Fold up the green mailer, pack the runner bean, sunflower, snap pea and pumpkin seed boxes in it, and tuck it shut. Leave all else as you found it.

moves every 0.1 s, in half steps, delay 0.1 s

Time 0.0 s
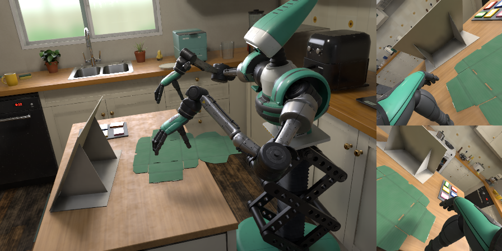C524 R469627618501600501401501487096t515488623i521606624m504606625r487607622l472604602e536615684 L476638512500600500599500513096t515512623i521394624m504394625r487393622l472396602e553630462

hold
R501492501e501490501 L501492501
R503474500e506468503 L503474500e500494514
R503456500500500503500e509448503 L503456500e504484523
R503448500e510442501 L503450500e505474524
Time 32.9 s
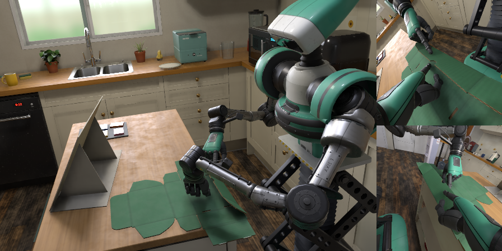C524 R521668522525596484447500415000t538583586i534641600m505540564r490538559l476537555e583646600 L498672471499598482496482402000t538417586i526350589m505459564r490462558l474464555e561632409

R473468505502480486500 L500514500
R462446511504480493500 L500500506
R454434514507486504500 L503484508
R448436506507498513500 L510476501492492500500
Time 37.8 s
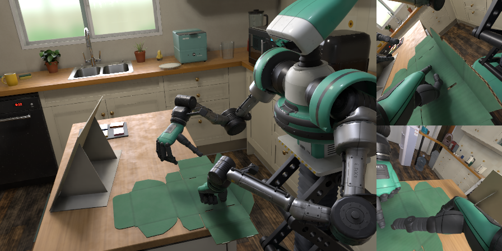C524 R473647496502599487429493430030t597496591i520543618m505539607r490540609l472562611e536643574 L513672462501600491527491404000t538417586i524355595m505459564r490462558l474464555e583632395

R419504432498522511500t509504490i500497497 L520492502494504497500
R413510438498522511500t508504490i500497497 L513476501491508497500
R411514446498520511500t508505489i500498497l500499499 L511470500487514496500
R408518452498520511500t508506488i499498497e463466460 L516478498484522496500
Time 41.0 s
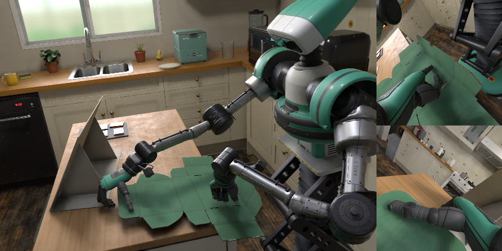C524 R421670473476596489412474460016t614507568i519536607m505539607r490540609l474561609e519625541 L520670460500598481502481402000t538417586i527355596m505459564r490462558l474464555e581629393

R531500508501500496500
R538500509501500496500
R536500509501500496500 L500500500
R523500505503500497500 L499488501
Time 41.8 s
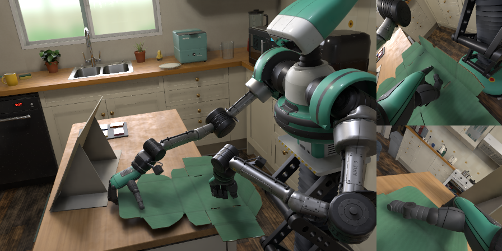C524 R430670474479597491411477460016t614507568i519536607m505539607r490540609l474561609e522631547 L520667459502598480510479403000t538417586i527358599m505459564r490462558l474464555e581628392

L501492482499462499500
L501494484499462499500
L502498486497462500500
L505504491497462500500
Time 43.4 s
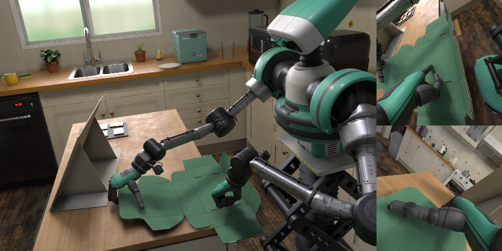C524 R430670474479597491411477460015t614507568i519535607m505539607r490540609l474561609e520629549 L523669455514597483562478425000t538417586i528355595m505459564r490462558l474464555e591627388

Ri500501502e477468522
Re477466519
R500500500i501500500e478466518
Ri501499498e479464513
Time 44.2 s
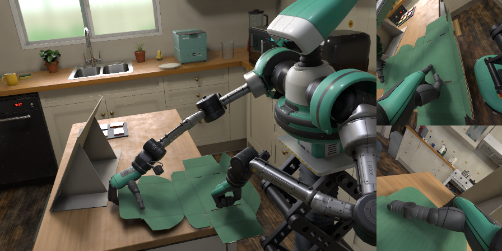C524 R430670474479597491411477460016t614507568i520535606m505539607r490540609l474561609e513618555 L523669455514597483562478425000t538417586i528355595m505459564r490462558l474464555e591627388

Ri499499501
Ri499500502
R503488500i499500502 L500508497
R511456502i499500503 L501512496
R519428506501498499500i500500502 L501516496
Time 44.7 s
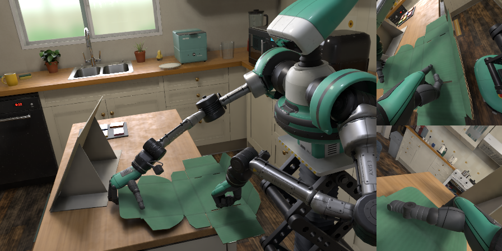C524 R430668474479597491411477460016t614507568i519535608m505539607r490540609l474561609e513617557 L523669455514597483562478425000t538417586i528355595m505459564r490462558l474464555e591627388

R526420508e488470533 L503514497494500495500
R529422508501500496500i500498497
R531424508i500498496
R536426509503500494500i501499497
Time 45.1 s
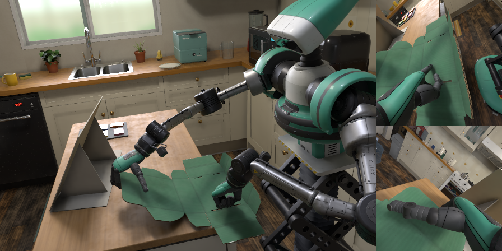C524 R436651476481598492411479460016t614507568i519536609m505539607r490540609l474561609e511611563 L523669455514598484562479424000t538417586i528354594m505459564r490462558l474464555e592626388

R543430510503500494500i501499497
R550434511503500494500
R553438514503502494500
R556442514503502494500i499498499e496474521
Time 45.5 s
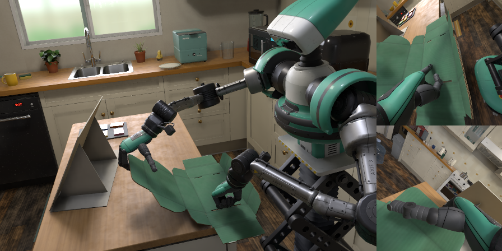C524 R445638477484598493410482460016t614507568i520536606m505539607r490540609l474561609e510608567 L523669455514598484562479424000t538417586i528354594m505459564r490462558l474464555e592626388

R560448515503502494500i499498500e496474521
R566454515504502493500i499498501
R570464516503502491500i499498501
R571468518503502491500i499498500
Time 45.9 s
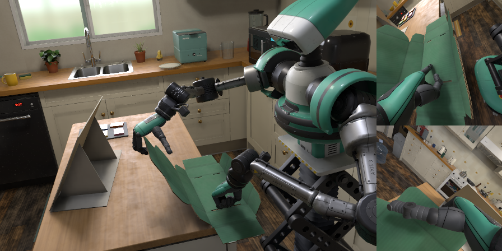C524 R460625481488599495409487461016t614507568i519535608m505539607r490540609l474561609e510603573 L524669455514598484562479424000t538417586i528354594m505459564r490462558l474464555e592626388

R574474518504502493500i500498499
R577482517504502493500i500499497
R578490519503502494500i501501498e502494513
R575498516503502494500i501503499e502496513
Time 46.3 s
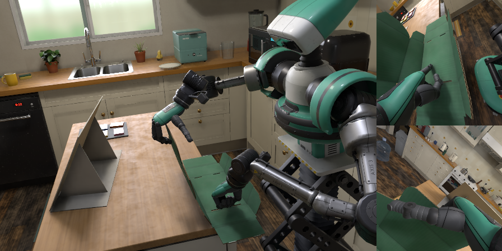C524 R477620484492600497408492463015t614507568i519534607m505539607r490540609l474561609e511602576 L524669455514598484562479424000t538417586i528354594m505459564r490462558l474464555e592626388

R568504515503502494500
R554506512503500494500
R534506507501500496500i500499500
R519504504i499497501
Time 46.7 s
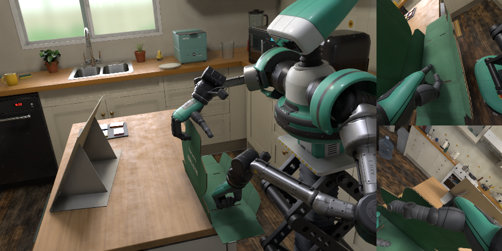C524 R491621487495600498407495463017t614507568i520537607m505539607r490540609l474561609e511603578 L524669455514598484562479424000t538417586i528354594m505459564r490462558l474464555e592626388

R509502503i499494499
R503502500501500499500i498494499
Ri498495498
R497500500i499498498
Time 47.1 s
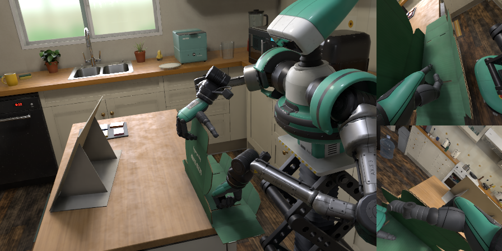C524 R493621487496600499407496464014t614507568i519533607m505539607r490540609l474561609e511603577 L524669455514598484562479424000t538417586i528354594m505459564r490462558l474464555e592626388

Ri501502499
Ri502506502
Ri502506501
Ri501506501
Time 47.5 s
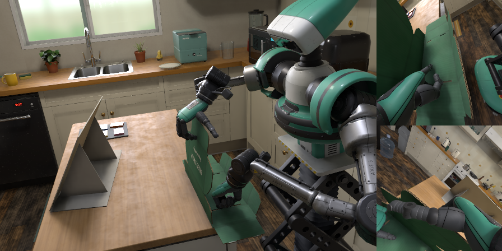C524 R493621488496600499407496464016t614507568i520536608m505539607r490540609l474561609e511603577 L524669455514598484562479424000t538417586i528354594m505459564r490462558l474464555e592626388

R500500500t489492517i500522515m499519518r498515513l499508500
R503498506500498497500t463485539i501529517m499518518r498514513l499506500
R506494508t433484550m499514514r498511510l499507500
R507494510503498497500t412494539m500506503r500500503l499505500
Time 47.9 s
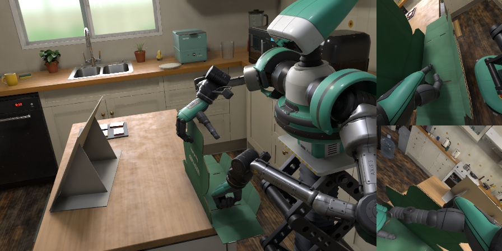C524 R493620488497600499407497463048t594495595i520561623m504555624r488553621l473567609e511603578 L524669455514598484562479424000t538417586i528354594m505459564r490462558l474464555e592626388

R509494511503498497500i500504501m500502500r500501500
R509494511501498496500t463503505
R507494510t489505500r500501499l501497500
R503496506t498507500l501496500
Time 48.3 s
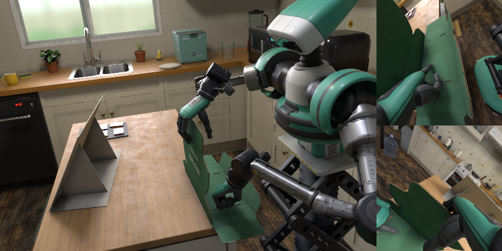C524 R496619490500600500408500462056t516492624i521568625m504559625r487555622l472571610e512602579 L524669455514598484562479424000t538417586i528354594m505459564r490462558l474464555e592626388

Rl501495500
Rt500506500l501494500
Rt500507500l500494500
Rt500507500l500494500
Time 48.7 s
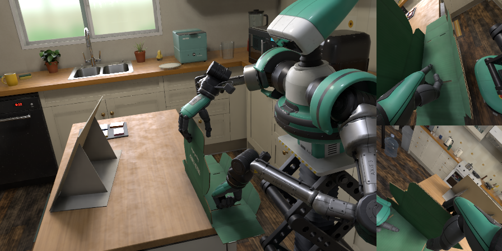C524 R496619491500600500408500462048t515500624i521568625m504559625r487555622l473564610e512602579 L524669455514598484562479424000t538417586i528354594m505459564r490462558l474464555e592626388

R499502499t500508500l500494500 L500512497
Rt500509500l500494500e504492504 L500514497e490498507
Rt499511500l500494500e509486508 Le493492510
R499502501t499511500l500495500e512482511 Le495486514
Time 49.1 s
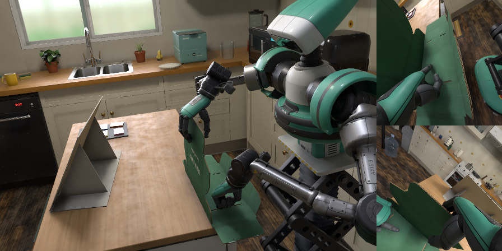C524 R496619490500600500408500462038t516510624i521568625m504559625r487555622l472557610e512601580 L523669455513598484562479424000t538417586i529354594m505459564r490462558l474464555e592625388

Rt500510500e514480511 Le496484516
Rt500509500e516476512 Le498480517
R497502500t500508500e517476511 Le498478517
R497502500t500507500e517474511 Le498476517
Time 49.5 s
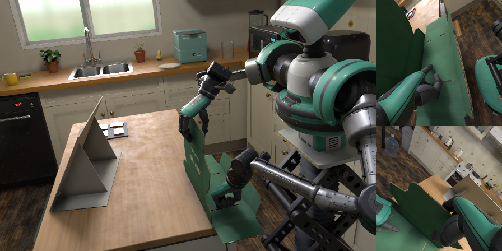C524 R496619491500600500408500462026t515522624i521568625m504559625r487555622l472553610e515596582 L523669455514598484562479424000t538417586i529354594m505459564r490462558l474464555e594619390

Rt500507500e516472509 Le498476517
Rt500506500e516474509 Le498478517
R497500500t500506500e513476507 Le495480517
Rt500505500e511478505 L501512499e493484516
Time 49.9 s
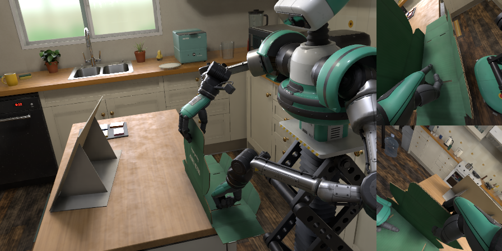C524 R496619491500600500408500462018t515530624i521568625m504559625r487555622l472553610e519590584 L523669455514598484562479424000t538417586i529354594m505459564r490462558l474464555e596612392

Rt500505500e509482505 Le493488516
Rt500505500
R500500500t500505500e503492503 Le490498510
Rt500505500e501496501
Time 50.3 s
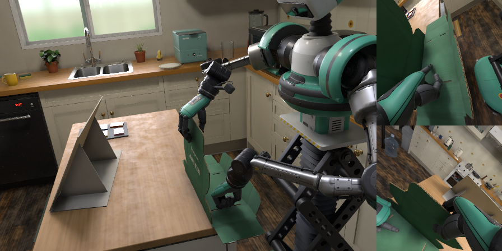C524 R496619491500600500408500462013t515536624i521568625m504559625r487555622l472553610e520587584 L523669455514598484562479424000t538417586i529354593m505459564r490462558l474464555e596610393

Rt500505500
Rt500504500
Rt500501499i500499500r500503500l500507500
R497498500t501508497i500494499m500497499
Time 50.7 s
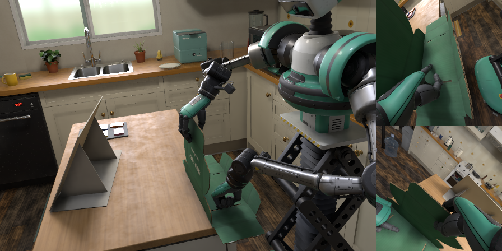C524 R496619491500600500408500462007t515541624i521568625m504559625r487555622l472553610e520587584 L524669455513598484562479424000t538417586i528354593m505459564r490462558l474464555e596609393

Rt502517492i500490497m500495498r500502500
Rt503523489i500486496m500492497r500498499
Rt502516493i500492498m500493497
Rt501515493m501491496
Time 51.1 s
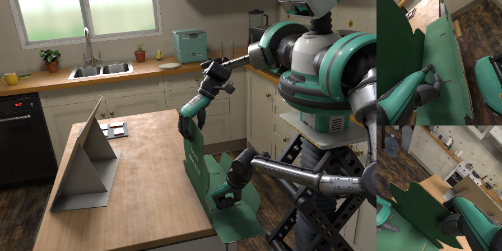C524 R496619491500600500408500462000t516547622i521561624m504559625r487557621l472560610e520587584 L523669455513598484562479424000t538417586i529354594m505459564r490462558l474464555e596609393

Rt501516492i499492497m501490496r501497499
Rt502518491i499491497
Rt502519491l500499500
Rt502519490i500491497
Rm500490495
R499502501
R500508500
R500510500
